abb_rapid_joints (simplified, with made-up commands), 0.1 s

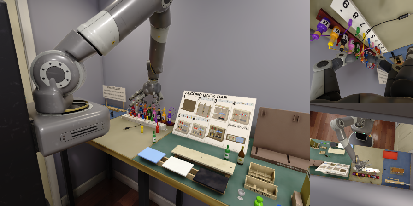R joints 31 45 52 111 -42 23 -112, 632 195 1017, 27 40 -88, -80 60 3, 28, tips 0 -26 158, 30 124 157, 0 25 160, -30 125 157. Torso joints 860. Base. Camera -106 -501 1275, 73 64 -25, 66 -75 1
MoveAbsJ [31.3,45.1,51.8,111.4,-41.8,23.4,-111.7], v10, fine, tool0;
g_MoveTo 27.7;
Set_thumb [0.0,-26.3,157.7];
Set_index [30.3,124.4,156.9];
Set_middle [0.0,24.7,159.8];
Set_ring [-30.3,124.7,156.8];
Set_torso [859.6];
Set_base [0.0,0.0,0.0];

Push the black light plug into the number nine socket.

MoveAbsJ [22.4,41.5,45.6,109.6,-41.9,30.4,-104.7], v400, fine, tool0;
g_MoveTo 27.9;
Set_thumb [0.0,-26.4,157.6];
Set_index [30.3,124.7,156.7];
Set_middle [0.0,24.9,159.7];
Set_ring [-30.3,124.6,156.7];
